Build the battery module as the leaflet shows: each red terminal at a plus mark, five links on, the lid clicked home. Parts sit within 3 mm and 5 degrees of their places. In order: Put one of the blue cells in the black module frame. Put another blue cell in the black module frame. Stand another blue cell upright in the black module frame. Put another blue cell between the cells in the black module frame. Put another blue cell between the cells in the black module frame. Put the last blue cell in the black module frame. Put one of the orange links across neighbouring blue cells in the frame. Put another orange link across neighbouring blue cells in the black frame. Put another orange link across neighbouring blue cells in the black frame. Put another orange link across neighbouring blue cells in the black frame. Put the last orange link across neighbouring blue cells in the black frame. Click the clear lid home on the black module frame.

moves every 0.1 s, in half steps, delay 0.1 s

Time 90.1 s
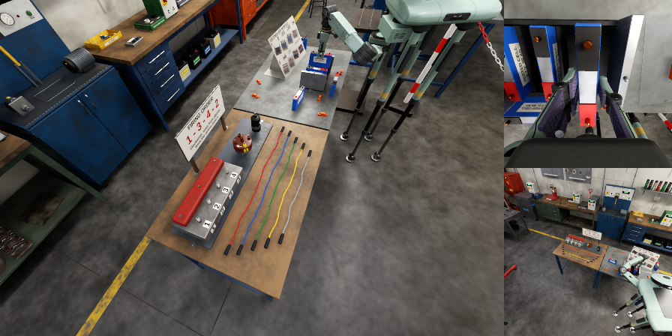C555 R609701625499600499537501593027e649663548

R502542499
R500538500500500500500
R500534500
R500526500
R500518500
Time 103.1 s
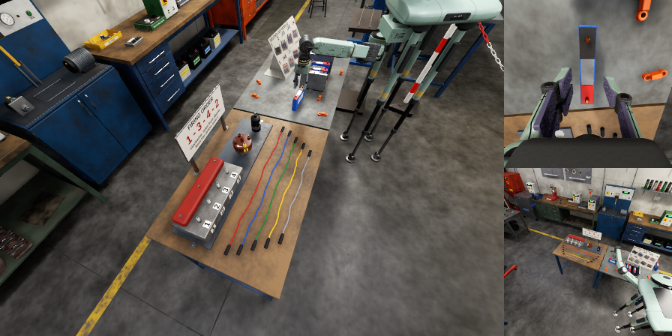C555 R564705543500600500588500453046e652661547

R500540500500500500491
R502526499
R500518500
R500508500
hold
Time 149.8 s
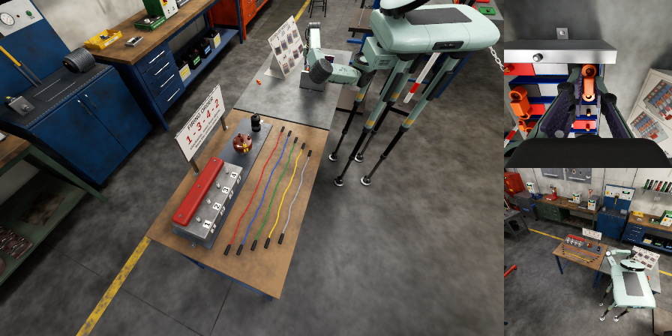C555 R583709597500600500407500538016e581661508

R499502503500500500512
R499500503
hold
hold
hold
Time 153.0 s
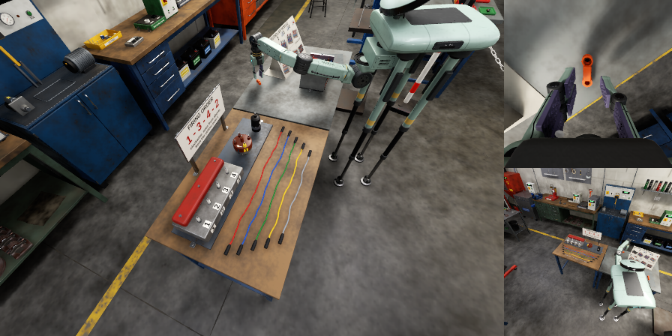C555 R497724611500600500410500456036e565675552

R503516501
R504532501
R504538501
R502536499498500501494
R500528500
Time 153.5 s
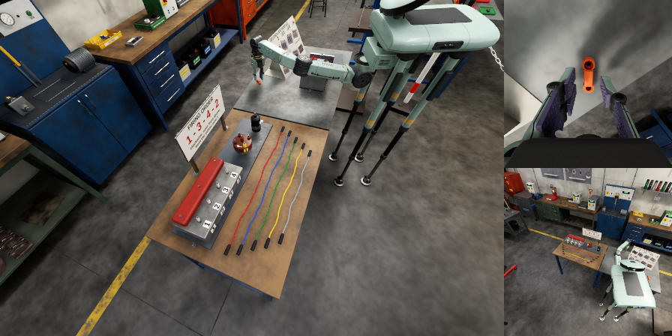C555 R498729611500600500410500456036e564677550

R500520500
R500510500
hold
hold
R500500500502500499478
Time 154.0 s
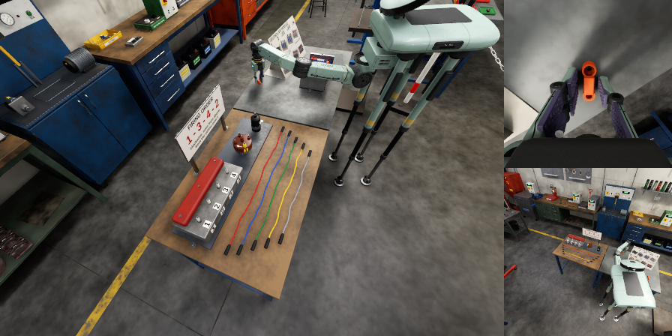C555 R498734611500600500410500456030e564679550

hold
R500500500500500500500
hold
hold
hold
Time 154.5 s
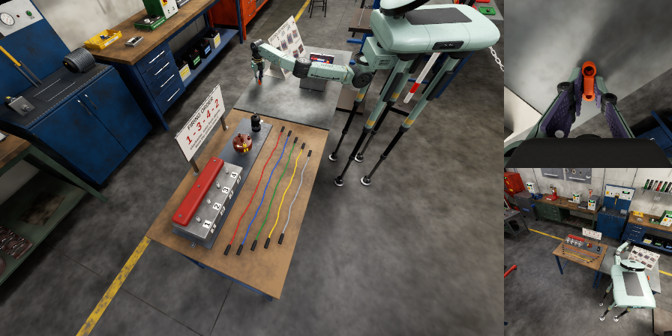C555 R498734612500600500410500456016e564679550

hold
hold
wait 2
R506470492500502500500
R515440484500506500500
R537418474500512500500
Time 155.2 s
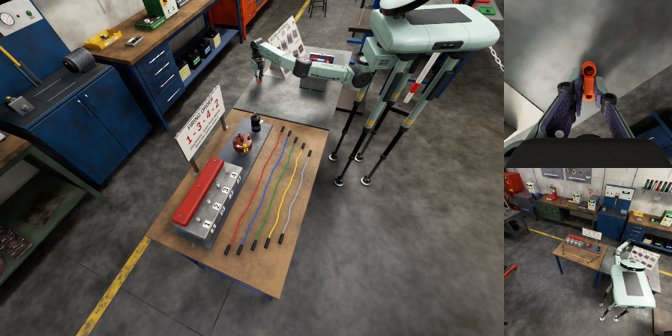C555 R499730610500600500410500457015e564678549

R559412468500518500500
R578418470499522498500
R597426474499526498500
R606440481499530498500
R612452487499532496500
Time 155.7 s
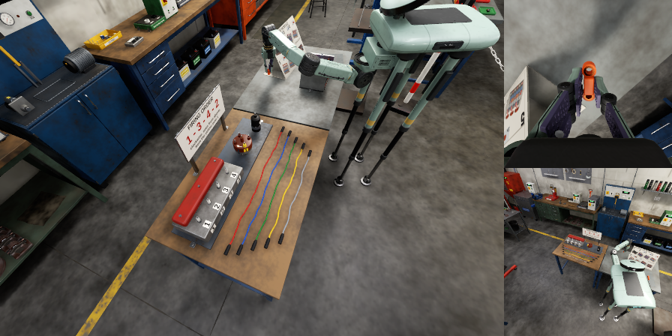C555 R519709603498600500403498476015e570664532

R619462494499532496500
R623468499499532496500
R625474504501534496500
R624480509501534497500
R624486513499532498500
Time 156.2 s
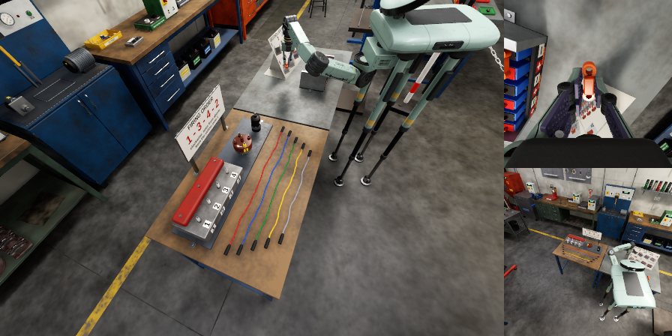C555 R551699603499600500400499506015e577657519

R621490518499530496500
R623494528499528496500e487510522
R614498534499524498500e477518536
R596502538499518498500
R576506541501514497500
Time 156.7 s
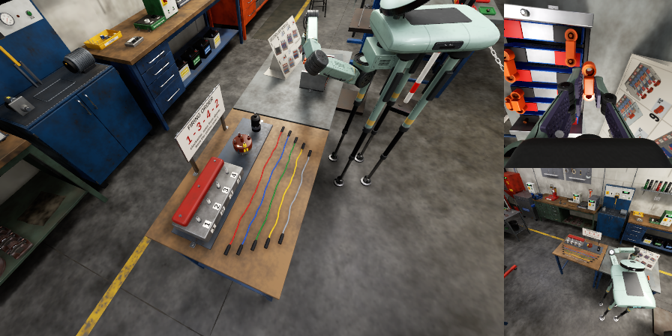C555 R580697609499600500404499529015e577656521

R546514533501510497500
R524520519501506497500
R507514508
R501504504500502500500
hold
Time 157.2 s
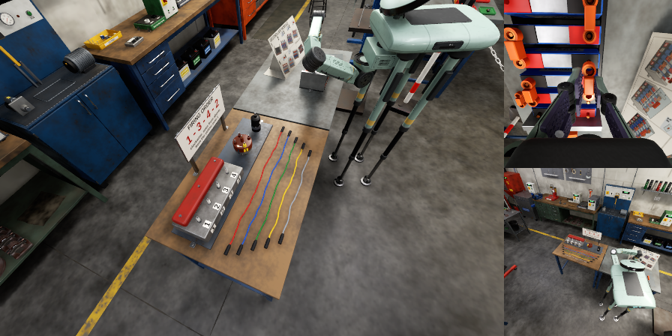C555 R591701616500600500407500537015e574656528

R500500500500500500500
R500502500
R500514500
R498526501
R498524501500502500500
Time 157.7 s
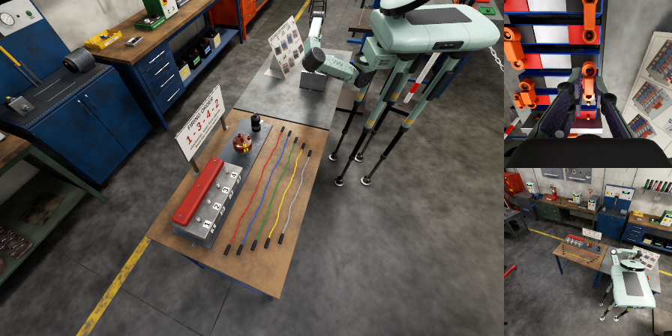C555 R591703616500600500407500537015e574656529

R500518500
R502516499
R500516500
R498514501
R500512500
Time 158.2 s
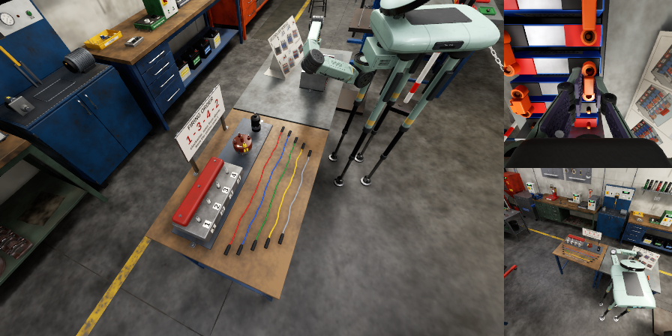C555 R591708616500600500408500538015e573659528

R500508500
hold
hold
R500502500500500500512
hold
R500500500
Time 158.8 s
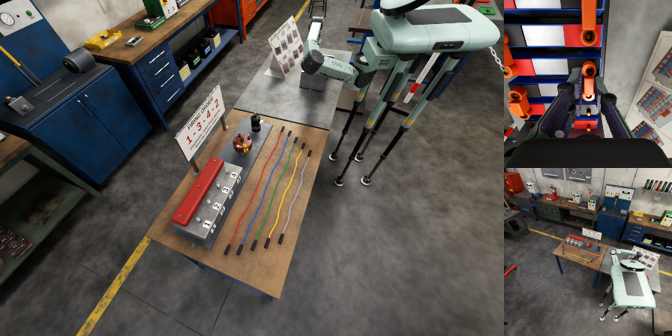C555 R591709616500600500408500538017e573659528

hold
hold
hold
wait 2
R500476500
R503454497
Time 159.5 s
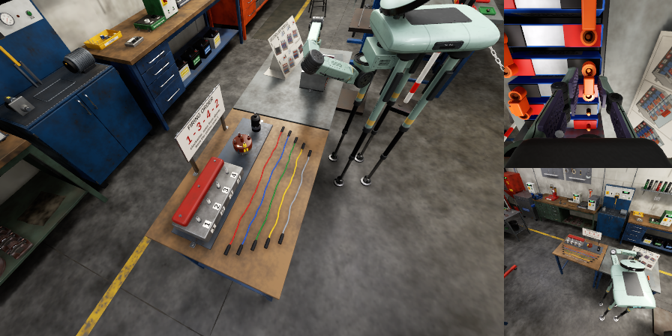C555 R591708616500600500408500538028e573659528

R525452480
R551462465500500500508
R579472465e506494492
R600482477e494502519
R612494492e490498544
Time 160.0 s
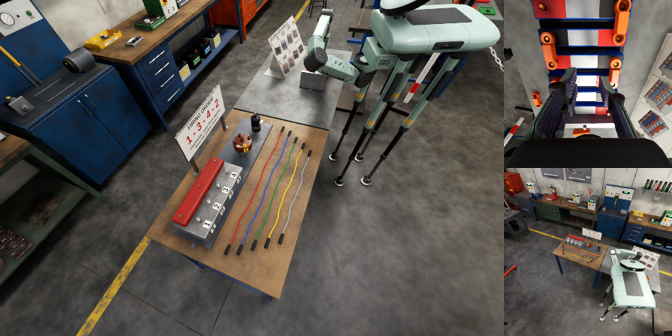C555 R604697610499600501408499538035e576655526

R618504503e488494568
R613518513e484502593
R612530522e482514617
R604540529e487524630
R596550536e498524632
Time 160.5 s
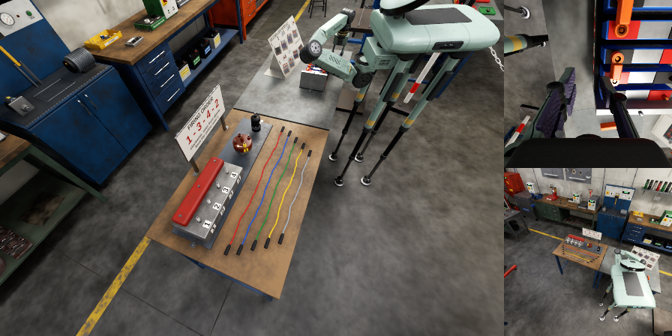C555 R634701613499600500408499538036e572655546

R584562540e505532628
R568568542e512534610
R548566538e512528581
R531560533501500497500
R520548527
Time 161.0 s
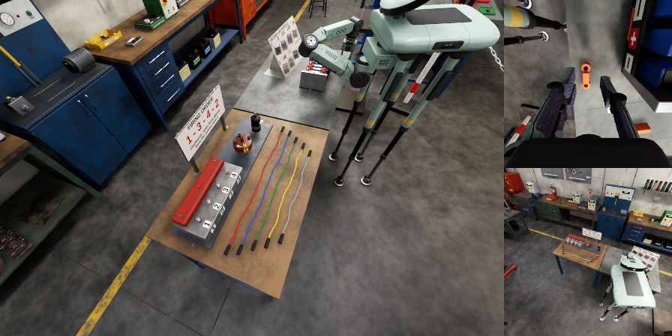C555 R652718624499600499408499538036e574662578

R511536519
R503520509
hold
hold
R500500500
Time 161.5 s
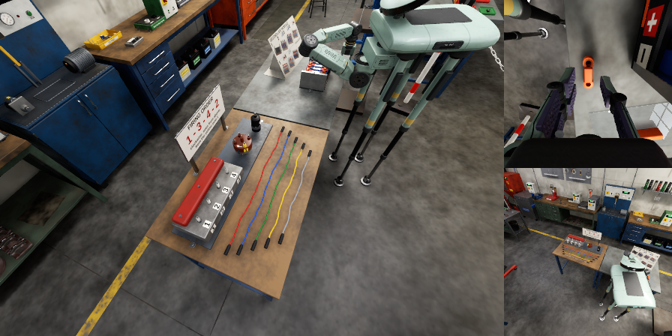C555 R654724627500600500407500538036e575664583

R500502500
R501514502
R503528501
R502536499
R500534500500498500494
R498528501
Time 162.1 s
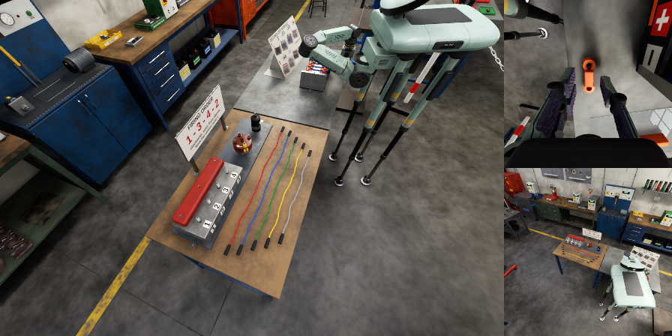C555 R655730627500600500408500538036e575666584

R500520500
R500510500
hold
R500500500
R500500500500500500478
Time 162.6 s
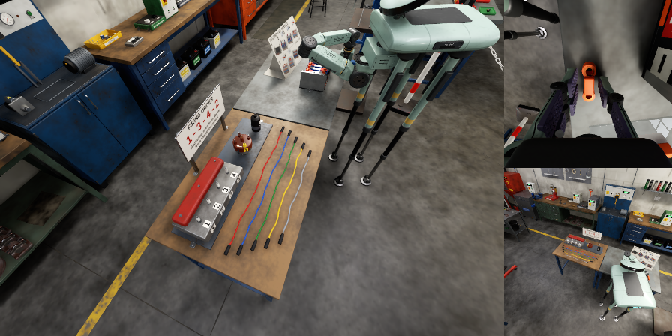C555 R655734627500600500407500537030e575667585

hold
hold
hold
hold
hold
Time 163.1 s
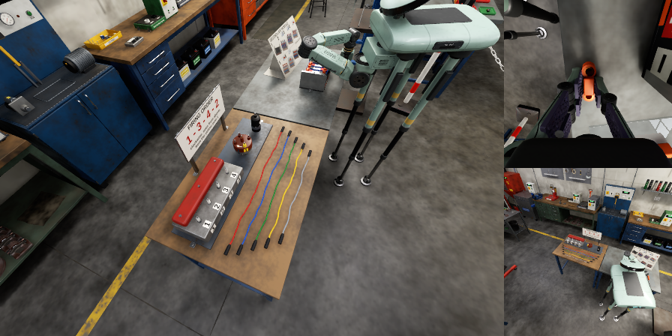C555 R655734627500600500407500537016e575667585

hold
hold
R500468500
R500434500
R500404500
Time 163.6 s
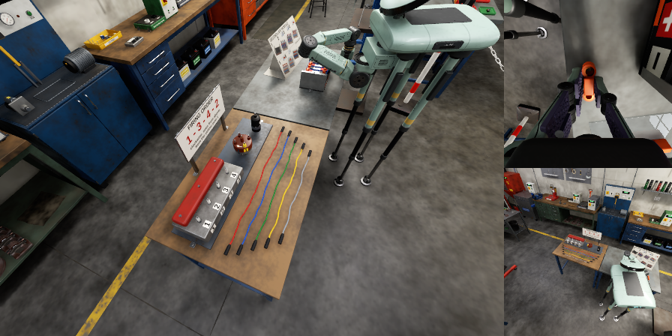C555 R655730627500600500407500537015e575666584

R496390501e510466486
R476390504e502476476
R450398507e494484464
R421420511e481500454
R397442515e475516447
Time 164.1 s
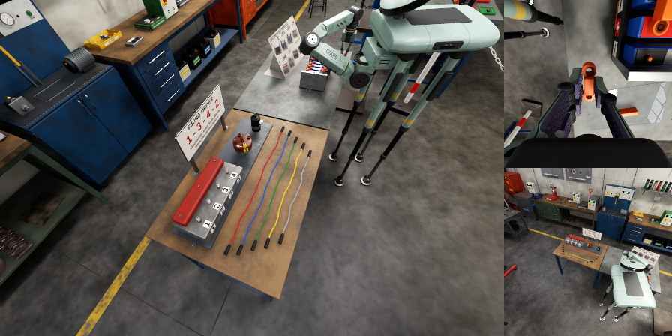C555 R649704628500600500407500537015e576659577

R385464518
R377478518
R379494518e483504436
R386508515e490500442
R401516514e491508457
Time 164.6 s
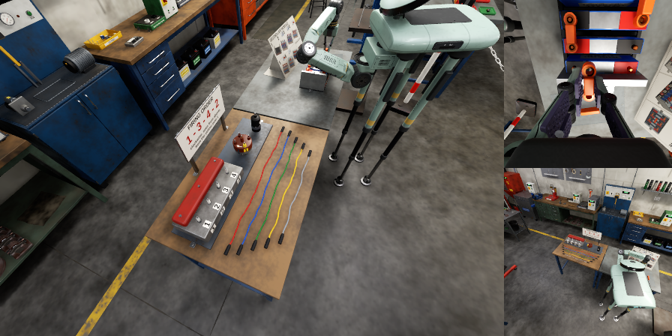C555 R616695632501600500407501537015e570663562

R417524513501502502500e497498463
R442526510e498496471
R463522505
R482514502
hold
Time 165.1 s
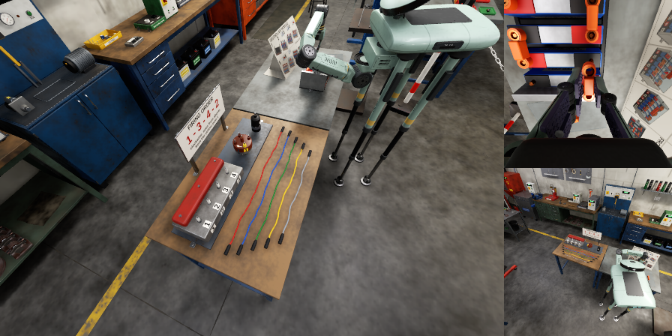C555 R599701634500600500408500538015e568664553

hold
hold
hold
R500514500
R499528498500498500500
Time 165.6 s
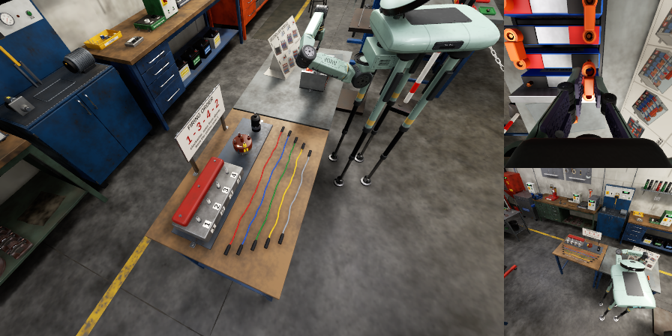C555 R599701635500600500408500538015e568665553

R497526499
R498518501
R500516500
R500516500
R500514500
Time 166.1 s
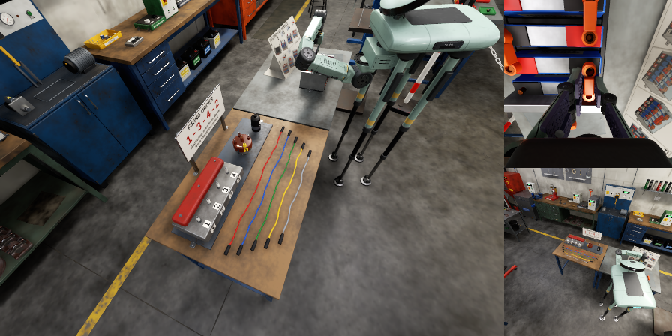C555 R598707634500600500407500537015e567668553

R500512500
hold
R500504500
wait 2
R500502500500500500512
hold
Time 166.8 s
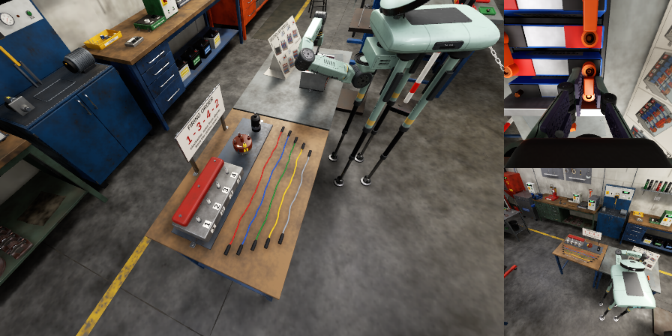C555 R598709634500600500407500537015e567668552

R500500500
hold
hold
hold
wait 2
R500476500
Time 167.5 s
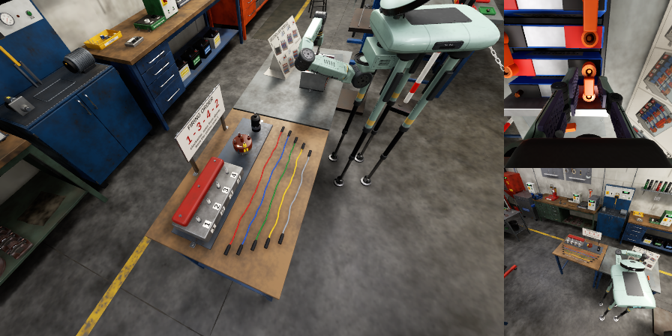C555 R598709634500600500407500537028e567668552

R501452502500502500500
R513440512500514500500
R525442529500528500510
R548464557500546500500
R569488580500560500500
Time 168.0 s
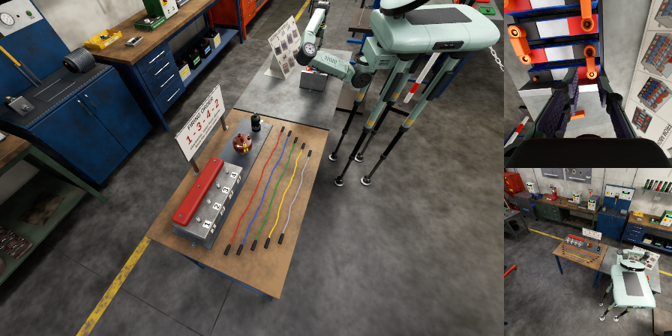C555 R601697637500600500412500547028e569663557

R577508589500570500500
R579518591500576500500
R576532588500578500500
R573542584502576499500e542510587
R568558578502574499500e540514575
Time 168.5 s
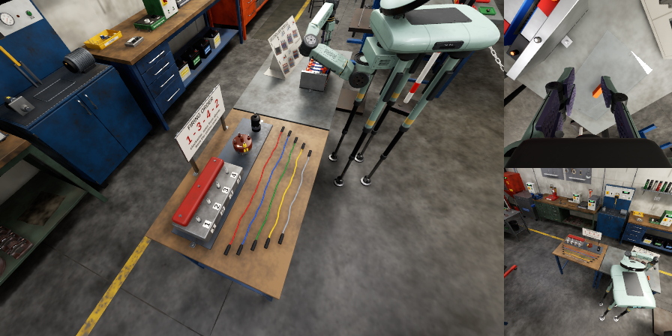C555 R622700663500600499465501594038e577666587

R558568568503566501500
R544572552502552499500
R530566536502538499500
R518554521502524499500
R510542511502514499500
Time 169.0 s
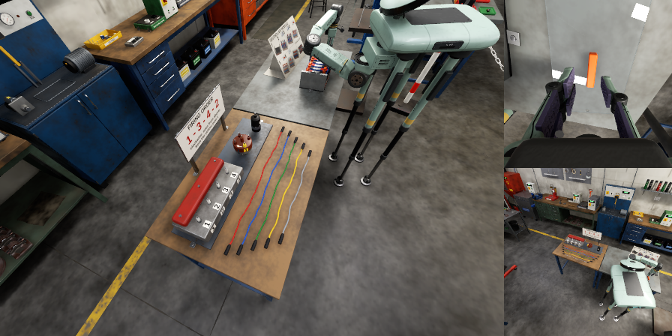C555 R635717678500600499515501599038e585673604

R504524505502508499500
hold
hold
hold
R500524500
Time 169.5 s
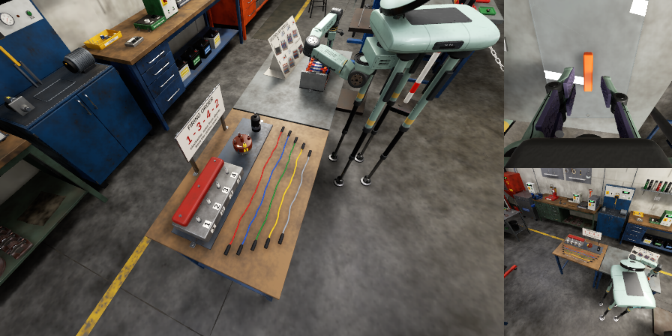C555 R636722679500600500520500598038e585676606

R500548500
R500552500
R500540500500500500492
R502528499
R502520499
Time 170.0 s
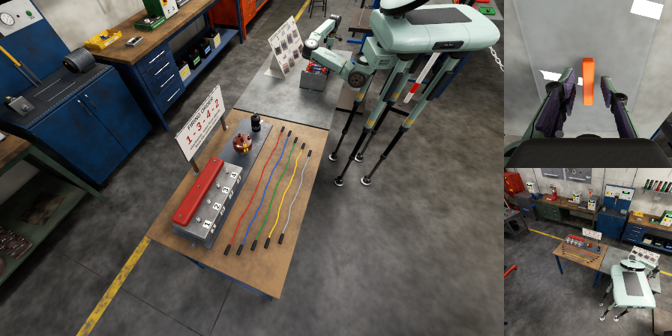C555 R636732679500600500519500598035e584681606

R500510500
hold
hold
R500500500500500500478
hold
hold
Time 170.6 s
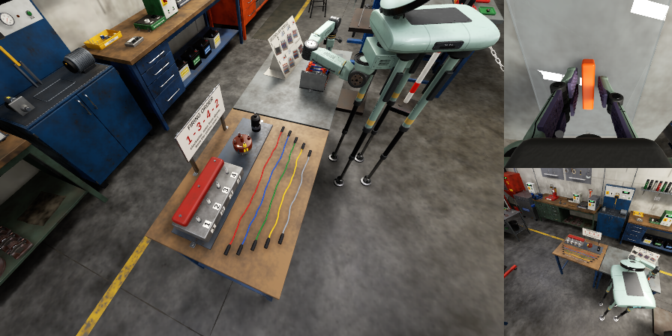C555 R636734679500600500519500598027e584682606

hold
hold
hold
hold
hold
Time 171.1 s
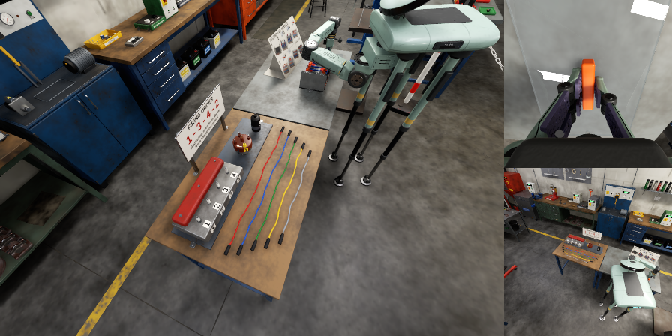C555 R636734679500600500519500598015e584682606

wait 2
R494470500
R485438499
R475412494
R463396486
R455396474
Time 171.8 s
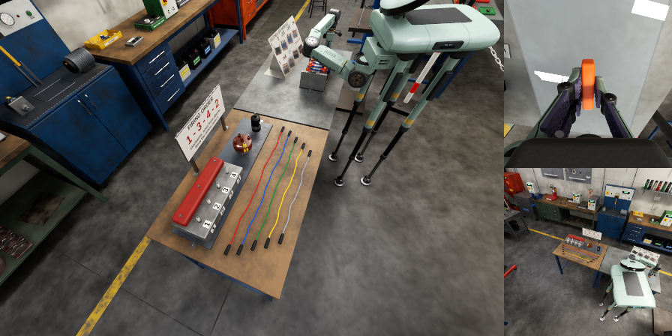C555 R632720678500600500519500598015e584676604

R450398461500496500500
R447408447500480500500
R443416435500460500500
R445434424500444500500
R446446413498432501500
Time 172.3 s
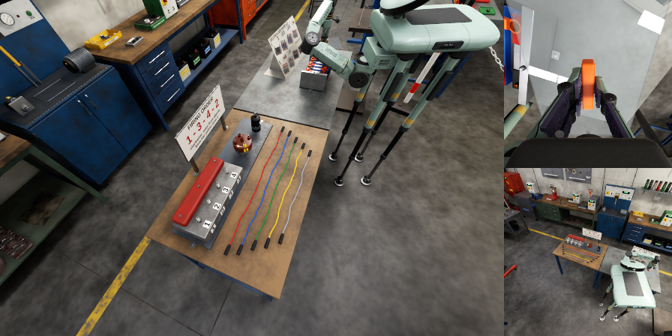C555 R617694664500600501499499600015e579663589

R448458408498426501500
R453472404497422499500
R458488400499422498500e483484392
R463498396500424500500
R470512392498428501500
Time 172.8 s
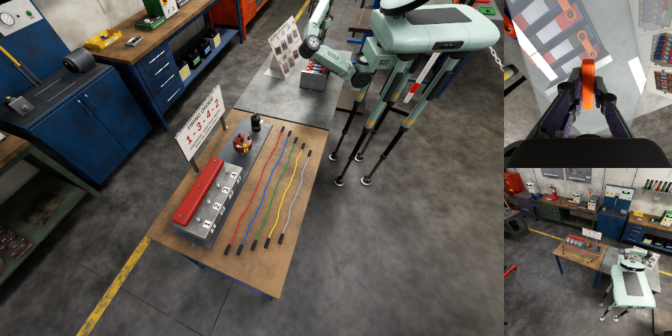C555 R605687638500600501434499575015e573655561

R481524399497436499500
R492532413497452499500
R500536430499470498500
R507534449499484498500
R510526469
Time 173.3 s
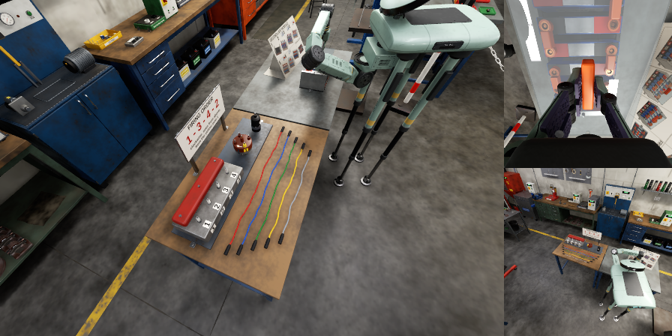C555 R602693615500600501408499540015e574656532

R507516485
R502504495
hold
hold
R500508500
R502516499
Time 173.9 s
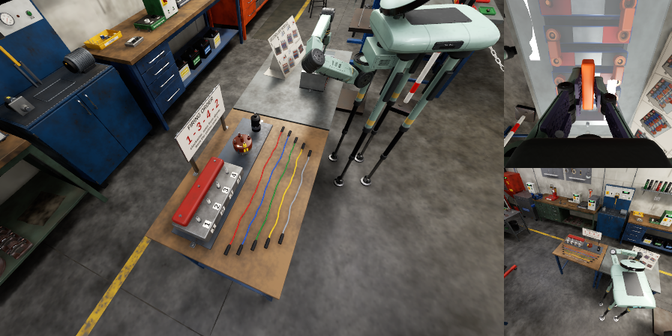C555 R603697611500600500407500538015e574658528

R502518499
R500514500
R498512501500498500500
R500510500
R500508500
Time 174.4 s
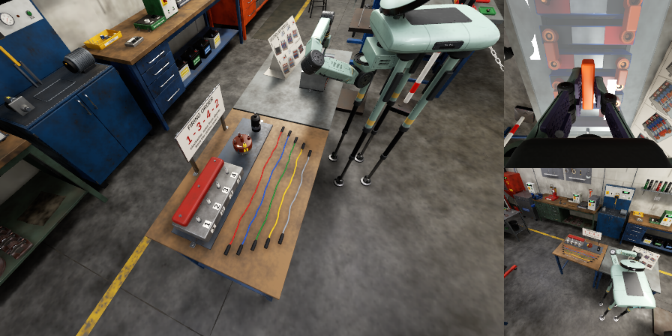C555 R603701611500600500407500537015e573659528

R500504500
R500504500
hold
hold
R500508500
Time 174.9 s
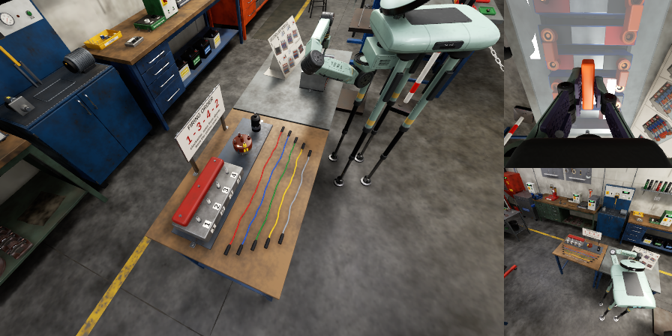C555 R603702611500600500407500537015e573660528

R500510500
R500514500
R500516500
R500520500
R500524500
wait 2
R500526500
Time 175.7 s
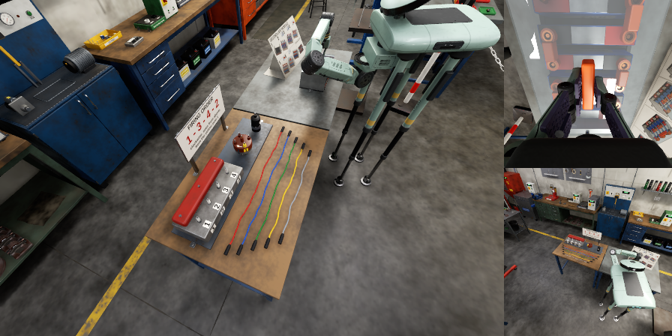C555 R603702611500600500407500537015e573660528

R500528500
R500532500
R500534500
R500534500
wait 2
R500520500
R500506500
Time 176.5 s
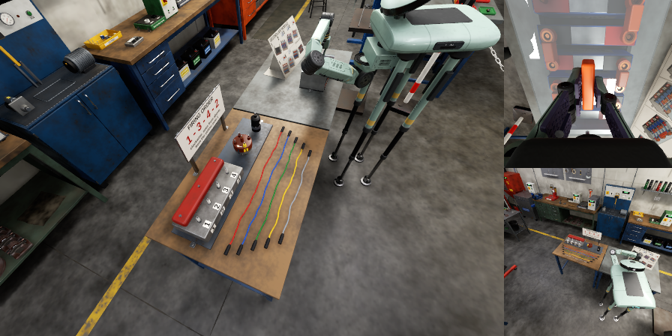C555 R603703611500600500407500537015e573660528

R500500500
R500496500
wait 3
R500500500500500500524
hold
hold
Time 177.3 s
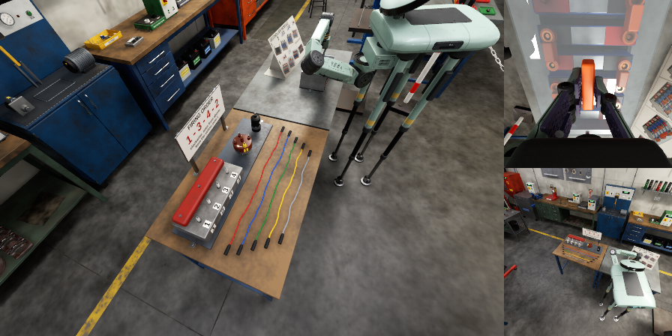C555 R603703611500600500407500537016e573660527

hold
hold
hold
R502500499500500500530
R502490499
